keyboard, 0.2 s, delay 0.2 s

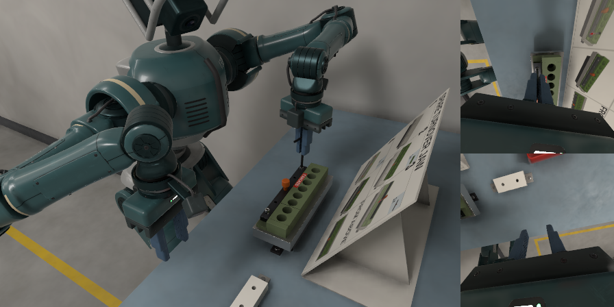R -123 427 390, -1 100 0, -54 0 -84, 38. L 145 449 687, 0 100 2, 66 2 -76, 5. Base. Camera 586, -4 55 83, 100 6 0

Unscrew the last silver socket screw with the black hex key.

L> q24 l1 x5
